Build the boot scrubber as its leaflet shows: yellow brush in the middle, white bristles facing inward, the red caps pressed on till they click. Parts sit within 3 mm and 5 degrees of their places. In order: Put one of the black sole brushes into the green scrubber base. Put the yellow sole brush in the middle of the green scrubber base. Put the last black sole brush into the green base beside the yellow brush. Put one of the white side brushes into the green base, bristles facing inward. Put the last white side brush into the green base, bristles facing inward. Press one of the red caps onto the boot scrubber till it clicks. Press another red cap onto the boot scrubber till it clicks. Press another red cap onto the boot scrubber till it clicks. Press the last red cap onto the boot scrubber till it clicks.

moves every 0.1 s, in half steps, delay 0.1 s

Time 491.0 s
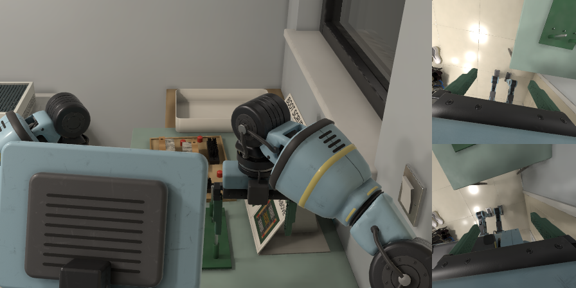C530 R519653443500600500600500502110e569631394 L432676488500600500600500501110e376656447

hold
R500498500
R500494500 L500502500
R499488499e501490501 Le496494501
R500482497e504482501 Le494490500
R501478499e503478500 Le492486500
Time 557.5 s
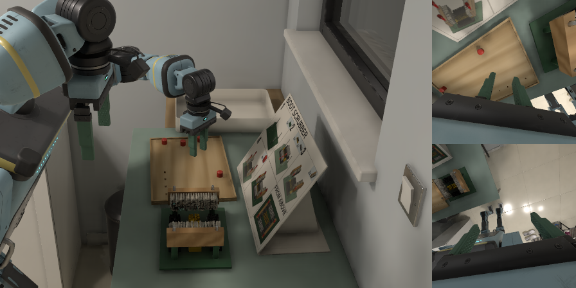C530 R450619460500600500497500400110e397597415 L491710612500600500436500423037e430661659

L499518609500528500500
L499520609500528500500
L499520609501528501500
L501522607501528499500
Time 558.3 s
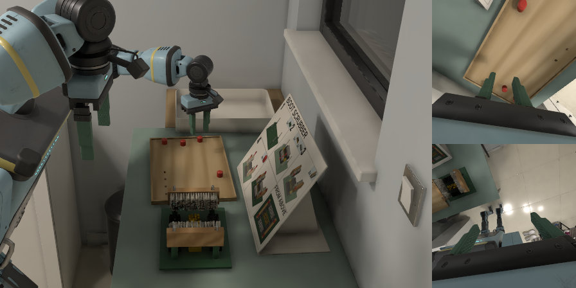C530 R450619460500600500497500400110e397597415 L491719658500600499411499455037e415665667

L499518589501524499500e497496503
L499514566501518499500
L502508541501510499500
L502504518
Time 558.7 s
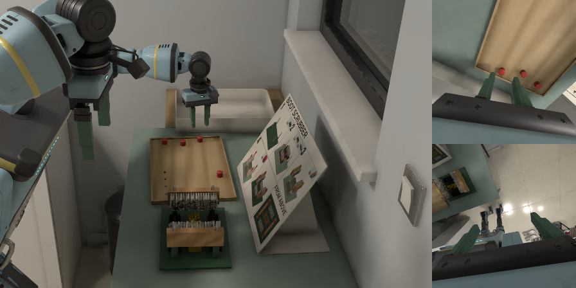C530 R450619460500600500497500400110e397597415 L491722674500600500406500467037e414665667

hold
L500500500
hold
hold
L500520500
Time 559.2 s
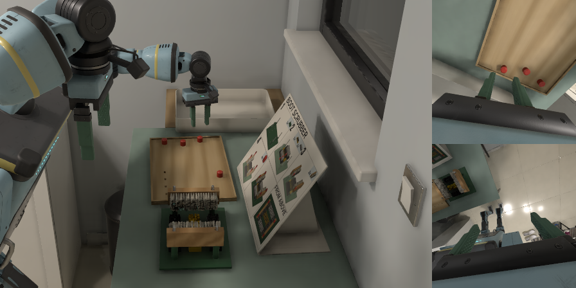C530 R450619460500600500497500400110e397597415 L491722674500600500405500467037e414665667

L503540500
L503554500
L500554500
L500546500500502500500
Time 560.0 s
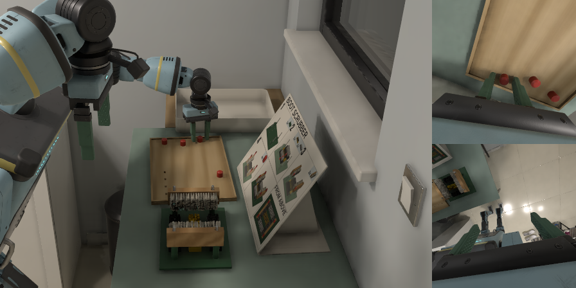C530 R450619460500600500497500400110e397597415 L491737674500600500405500468037e416668666

L500500500500500500472
hold
hold
hold
hold
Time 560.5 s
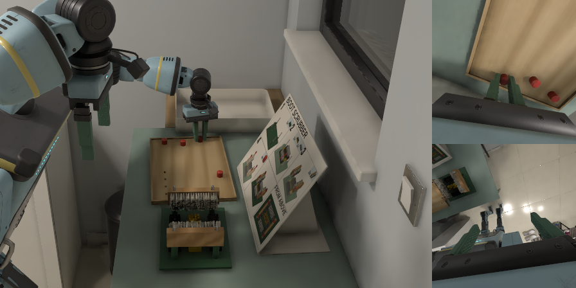C530 R450619460500600500497500400110e397597415 L491737674500600500405500468018e416668666

hold
L500482500
L500460500
L500432497
L500414494
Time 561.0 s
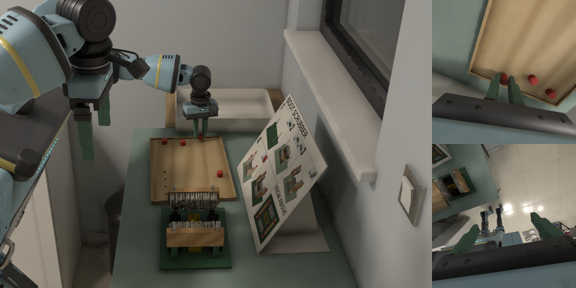C530 R450619460500600500497500400110e397597415 L491731674500600500405500468018e415667666

L501404482
L503406466
L505418443e511478497
L508434424e517476494
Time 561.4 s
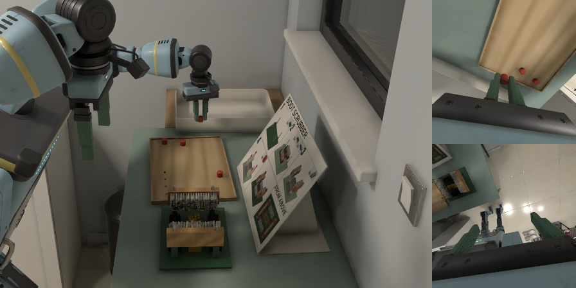C530 R450619460500600500497500400110e397597415 L492711669501600500405501468018e415662666

L511454409e520486491
L511472401
L511486395
L511494395
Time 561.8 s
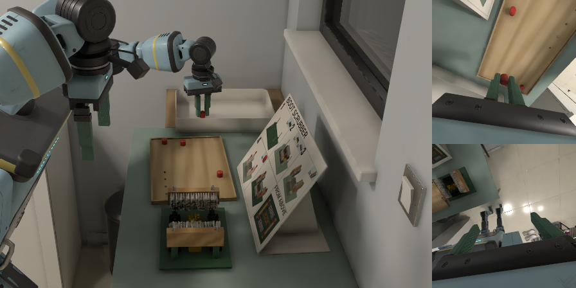C530 R450619460500600500497500400110e397597415 L494703649500600500405500468018e420660664

L511496395
L512496397500500500500
L512498394e548490471
L512500394
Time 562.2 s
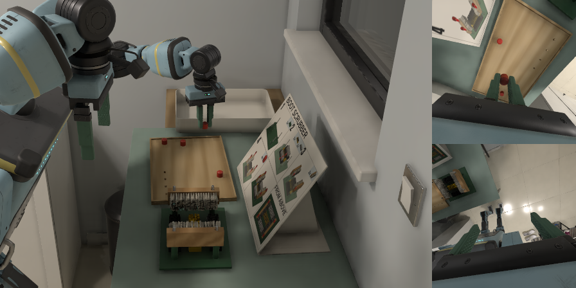C530 R450619460500600500497500400110e397597415 L496702629500600500405500468018e427660661

L512498394
L512500397
L512500397
L512502397e552490450
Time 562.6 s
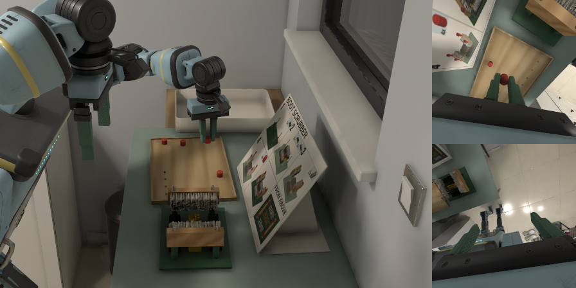C530 R450619460500600500497500400110e397597415 L499701604500600500405500468018e441659650

L511502395
L512500394
L511504398
L511502407
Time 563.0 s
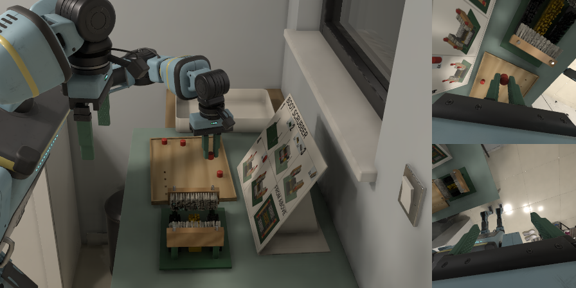C530 R450619460500600500496500400110e397596415 L501702581500600500405500468018e453658637

L510508428
L505512452e520498469
L503510477
L500504494
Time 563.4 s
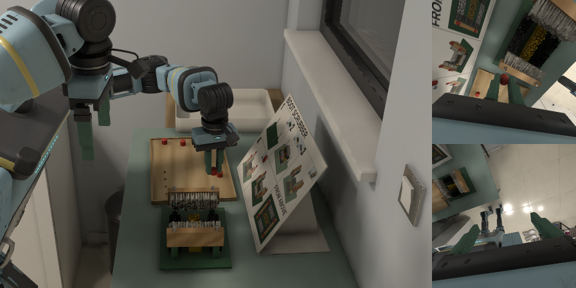C530 R450619460500600500496500400110e397597415 L503704567500600500405500468018e458658629

hold
hold
hold
hold
hold
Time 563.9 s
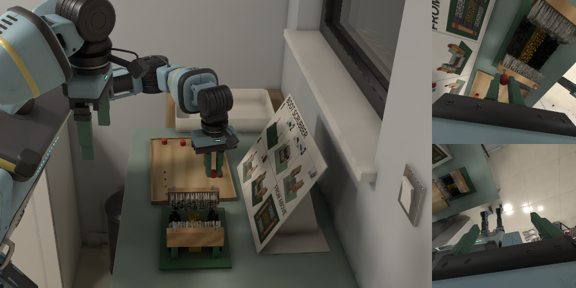C530 R450619460500600500497500400110e397597415 L503704567500600500405500468018e458658629

L500518500
L500536503
L500540503
L499532501
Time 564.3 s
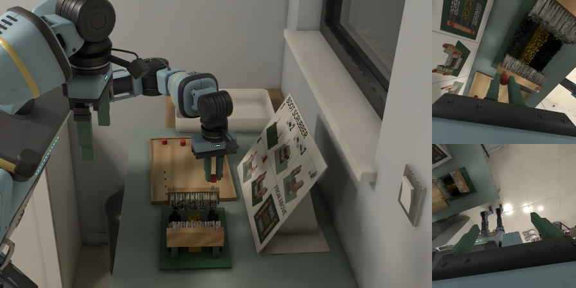C530 R450619460500600500497500400110e397597415 L503710567500600500405500468018e458661629

L500526500
L500518500
L500508500
L500504500
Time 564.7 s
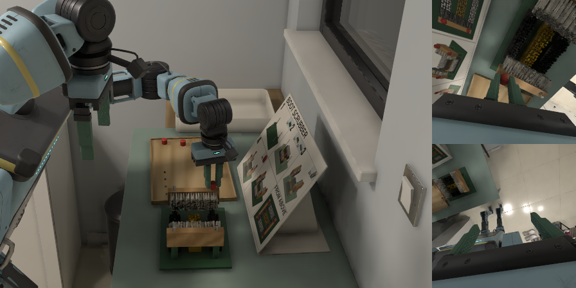C530 R450619460500600500497500400110e397597415 L503714567500600500405500468018e458663630

hold
hold
L500506500
L500514500
L500516500
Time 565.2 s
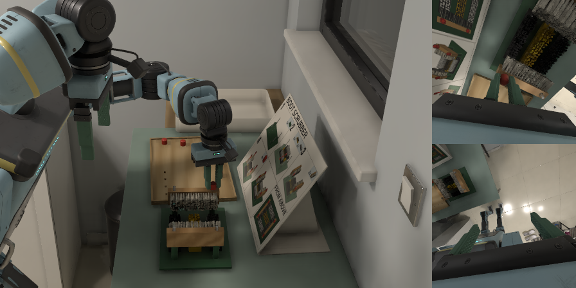C530 R450619460500600500497500400110e397597415 L503714567500600500405500468018e458663630

L500520500
hold
hold
L501514499
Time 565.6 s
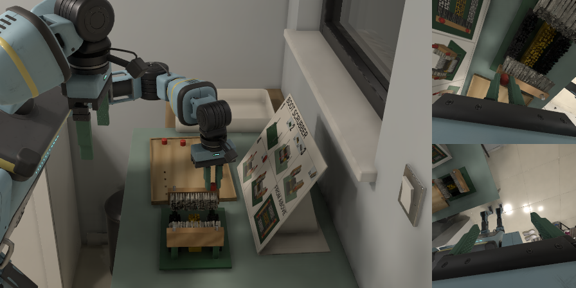C530 R450619460500600500497500400110e397597415 L503715567501600500405501468018e458664630

L501508499
L501504499
L501500499
hold
hold
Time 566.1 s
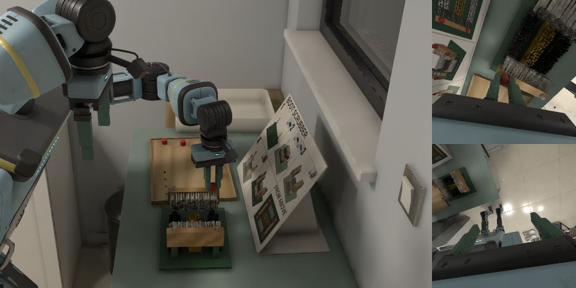C530 R450619460500600500497500400110e397597415 L503715567500600500405500468018e458664630

L501498499499500501515
L501498499499500501514
hold
hold
hold
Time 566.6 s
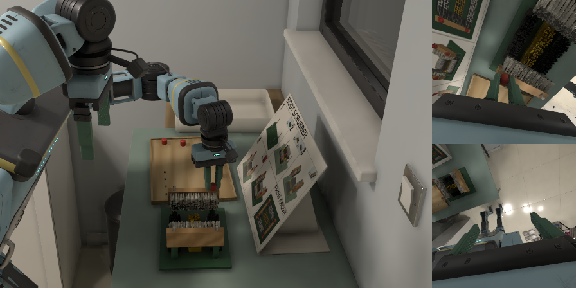C530 R450618460500600500497500400110e397597415 L503715567500600500405500468021e458664630

L500500500
L500492500
L499474501
L500462517500500500495
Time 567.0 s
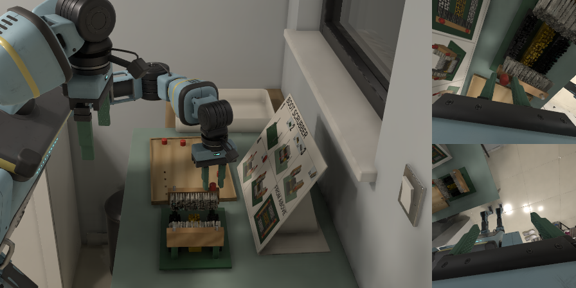C530 R450619460500600500497500400110e397597415 L503713567499600500405499468032e458663630

L504462547e485474524
L509472573
L509492590
L510510598501500499500
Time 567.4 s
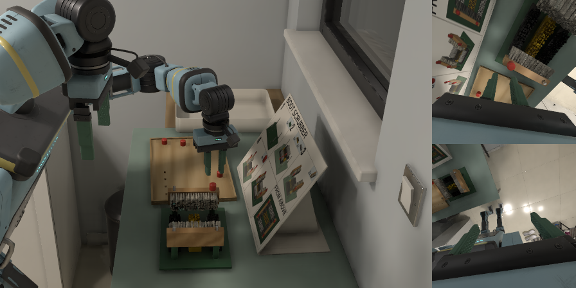C530 R450619460500600500497500400110e397596415 L504706579500600500405499468027e452660638

L512520599
L510530595
L510540592
L510546589e466512534
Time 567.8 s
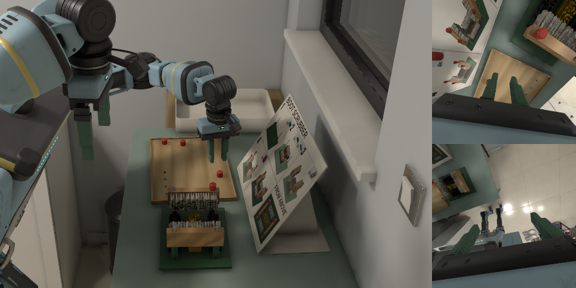C530 R450619460500600500497500400110e397596415 L506710597500600500405500468027e446662645

L509548582
L507540569500500500500
L506530551
L503520531
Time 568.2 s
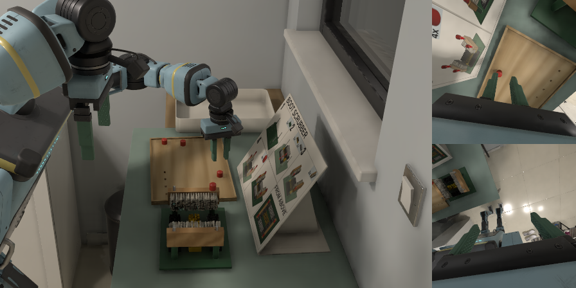C530 R450619460500600500497500400110e397597415 L508721616500600500405500468027e440666652

L501510516
hold
hold
hold
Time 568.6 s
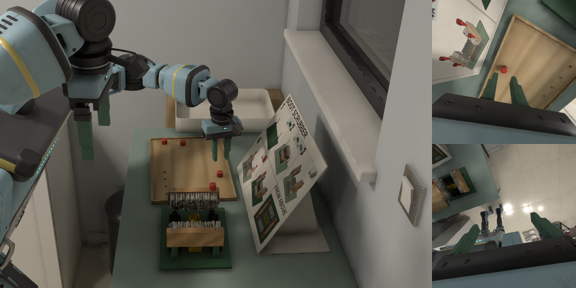C530 R450619460500600500497500400110e397597415 L508723619500600500405500468027e439666652

hold
L500520500
L500540503
L500554503
L501554501
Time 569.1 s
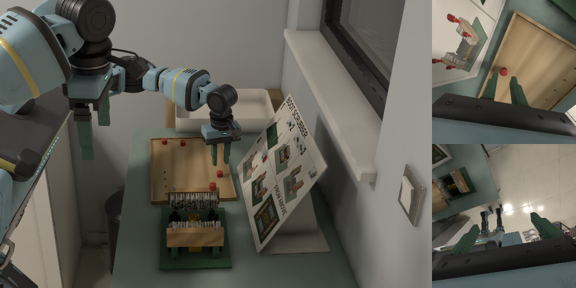C530 R450619460500600500497500400110e397597415 L508730619500600500405500468027e439669652

L500546500
L500532500
L500518500
hold
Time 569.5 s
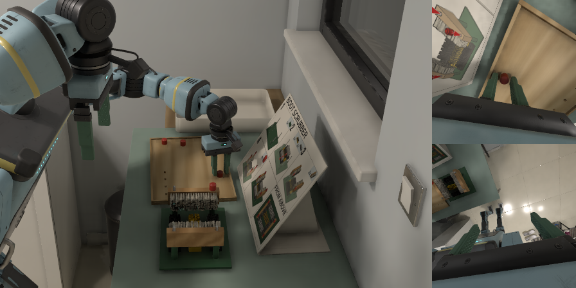C530 R450619460500600500497500400110e397597415 L508737619500600500405500468027e439672652

hold
L500500500500500500482
hold
hold
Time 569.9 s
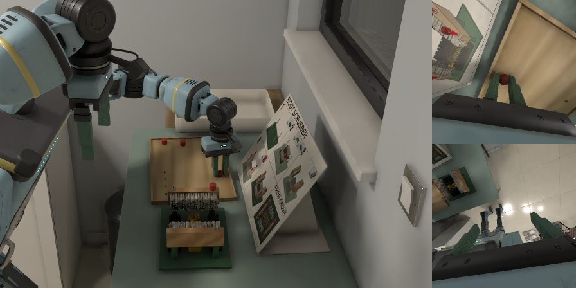C530 R450619460500600500497500400110e397597415 L508737619500600500405500468018e439672652

hold
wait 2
L500482500e501484501
L500458500
L500430497
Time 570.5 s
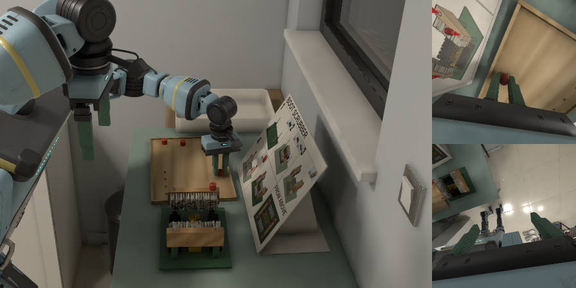C530 R450619460500600500497500400110e397597415 L508733619500600500405500468018e439669652

L499414493
L498404482
L500406466
L498418442
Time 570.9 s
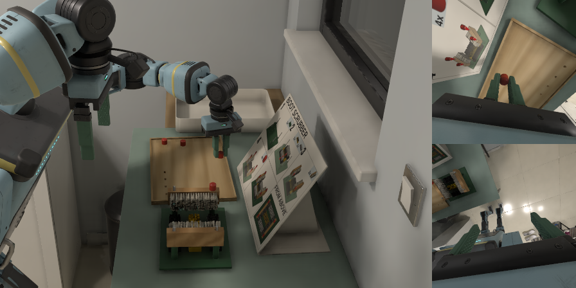C530 R450619460500600500497500400110e397597415 L508714615500600500405500468018e440663651

L498434425e528470472
L497456410e538474462
L498474400e541484456
L497488395e544494450
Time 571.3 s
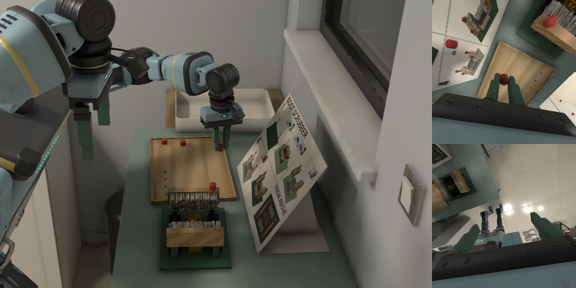C530 R450619460500600500496500400110e397597415 L507704597500600501405500468018e448659644

L498488394e544490445
L497496395
L498498397
L498500397
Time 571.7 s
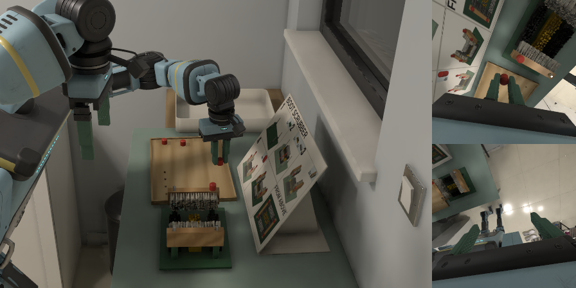C530 R450619460500600500497500400110e397596415 L507702574500600500405500468018e457657631

L498498394
L498500394e535492422
L498502394e529490422
L497500395
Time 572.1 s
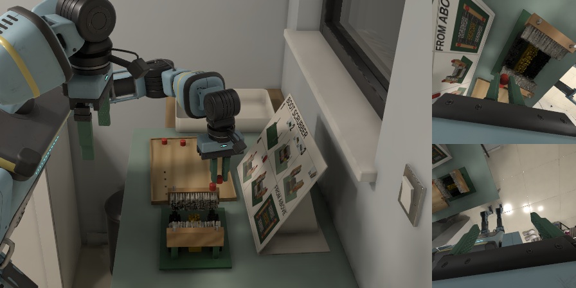C530 R450619460500600500496500400110e397597415 L507702551500600500405500468018e464656614

L498500397
L498502400
L497506404
L498508425
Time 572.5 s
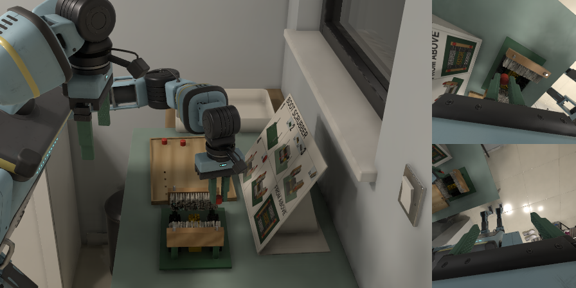C530 R450619460500600500497500400110e397597415 L506703529499600500405500468018e468656596

L500512452e503498458
L501510479
L500504494
L500502500
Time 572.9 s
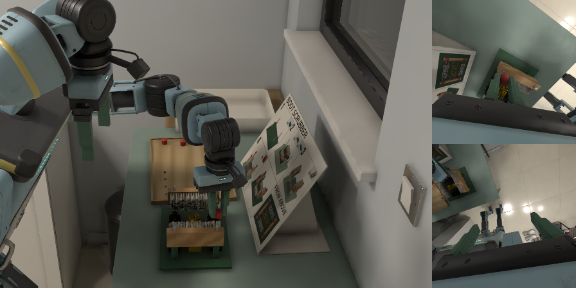C530 R450619460500600500497500400110e397597415 L506704523500600500405500468018e468656590

hold
hold
hold
hold
L500518503
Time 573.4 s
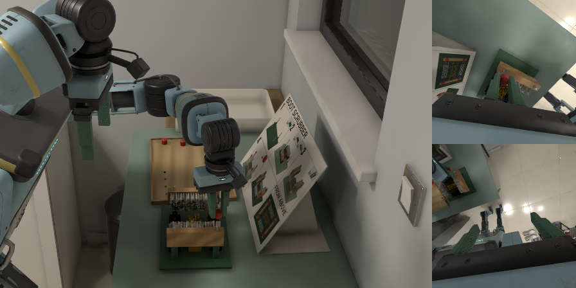C530 R450619460500600500497500400110e397597415 L506705523500600500405500468018e468656590

L499534504
L497538503
L499530501
L500524500
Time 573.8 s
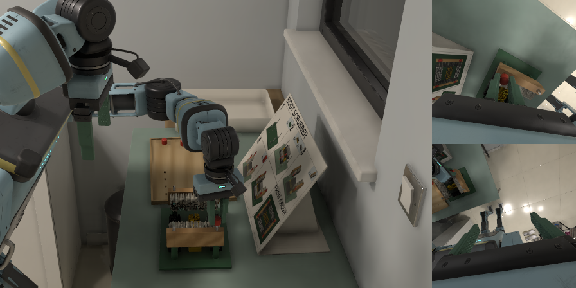C530 R450619460500600500497500400110e397597415 L505711524500600500405500468018e469660591

L500518500
hold
hold
L500500500
